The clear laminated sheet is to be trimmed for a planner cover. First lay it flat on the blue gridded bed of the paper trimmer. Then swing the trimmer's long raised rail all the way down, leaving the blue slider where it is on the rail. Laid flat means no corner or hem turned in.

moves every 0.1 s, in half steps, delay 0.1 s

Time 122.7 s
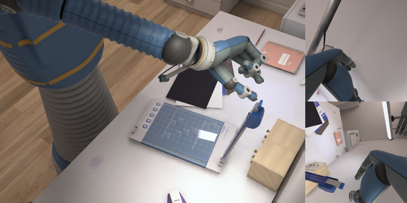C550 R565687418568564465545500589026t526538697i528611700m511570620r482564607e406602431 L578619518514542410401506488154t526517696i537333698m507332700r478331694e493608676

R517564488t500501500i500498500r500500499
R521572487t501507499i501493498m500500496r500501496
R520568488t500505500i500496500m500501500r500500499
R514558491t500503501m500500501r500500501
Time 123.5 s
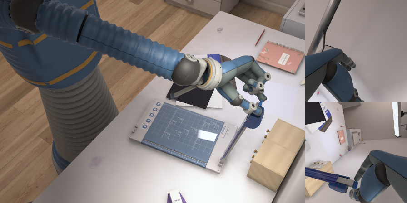C550 R570703415568564465545500589015t526546698i528603700m511570620r482565607e413617430 L577618518514542410401506488154t526517696i537333698m507332700r478331694e493608677

Rt500504500i500495500m500501500r500499500
Rt500504500m500500501r500500501
Rt500501500i500499500m500500502r500500501
Rt501510497i502490496m500500496r500501496
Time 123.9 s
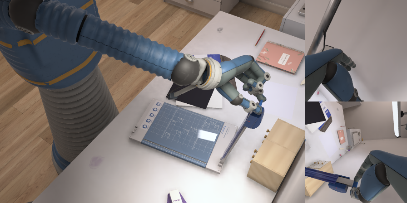C550 R570703415568564465545500589010t526549698i528600701m511570619r482564606e413617430 L578619518514542410401506488154t526517696i537333698m507332700r478331694e493608677

Rt502519494i503481493m500499495r500500495
Rt502520494i503480493m500499495r500500495
Rt502520494i503479494m500500495r500500495
Rm500500495r500500495
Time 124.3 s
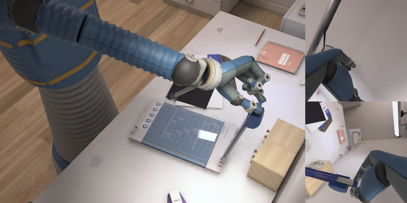C550 R570704415568564465545500589006t527552697i529598699m511569614r482565601e413617430 L578619518514542410401506488154t526517696i537333698m507332700r478331694e493608677

Rm500500495r500501495
Rm500500495r500501496
Rm500500495r500501496
Rm500500495r500501496
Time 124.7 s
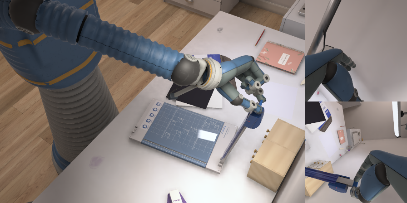C550 R570704415568564466545500589007t527551697i529598700m511570608r482566595e413617429 L578619518514542410401506488154t526517696i537333698m507332700r478331694e493608677

Rm500500495
Rm500501496r500502497
R492496500
Rm500502499r500502499
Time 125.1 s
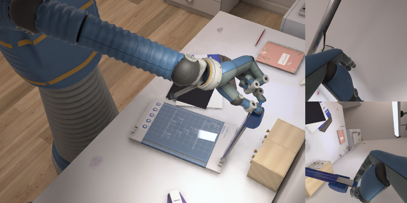C550 R570704415568564466545500589007t527551697i529598700m511570602r482568591e413617429 L578619518514542410401506488154t526517696i537333698m507332700r478331694e493608677

hold
hold
R483494503
R472492509e504496504
R454490519
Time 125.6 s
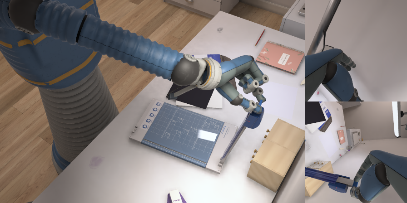C550 R570703416568564466545500589008t527551697i529598700m511572601r482569590e412617429 L578619518514542410401506488154t526517696i537333698m507332700r478331694e493608677

R435488529500500503500
R413488541501500504500
R395488548
R381494554503498506500
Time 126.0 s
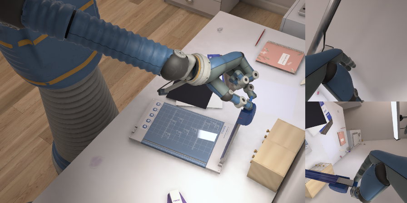C550 R561702420568564465545500589008t527552697i529598700m511572601r482569590e405609425 L578619518513542410401506488154t526517696i537333698m507332700r478331694e493608677

R375500557504498507500
R374508558
R375514560504498507500
R375522560504498507500
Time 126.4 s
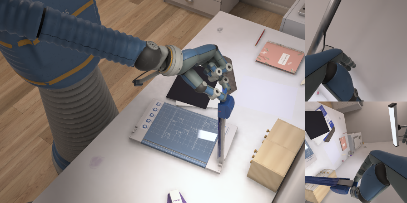C550 R542702429567566465545500589007t527552697i529598700m511572601r482569590e389601415 L577619518513542410401506488154t526517696i537333698m507332700r478331694e493608677

R376528558504498507500
R378536560504498507500
R381542560504498507500
R382550558504498507500e461520471
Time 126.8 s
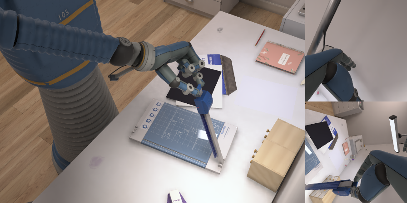C550 R519708440566567466545500589007t528552697i529599700m511572601r482569590e372604403 L578619518513542410401506488154t526517696i537333698m507332700r478331694e493608677

R385556558504498507500e466524472
R388562555504498507500e473534474
R390568552504500507500e474548469
R395574551504500507500e477556469
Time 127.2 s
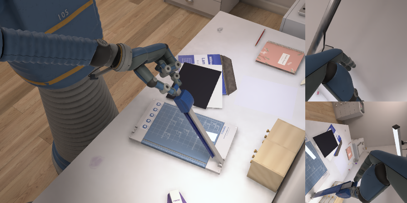C550 R503716449565569467545500589007t528552697i529599700m511572601r482569590e365608398 L577619518513542410401506488154t526517696i537333698m507332700r478331694e493608676

R397580548503498508500e486556475
R402586547e494562477
R406592545502498507500t500519494i504478492
R411596542503500506500
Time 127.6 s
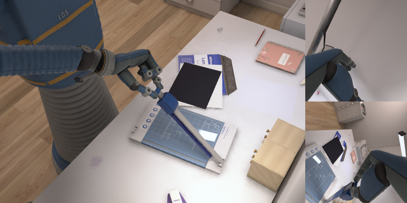C550 R486729457563571468545500589007t528552697i529599700m511572601r482569590e360619392 L577619518513542410401506488154t526517696i537333698m507332700r478331694e493608676

R414602539504500507500
R418606538e497600480
R424612535503498506500e498606484
R430616532503498506500e494612486
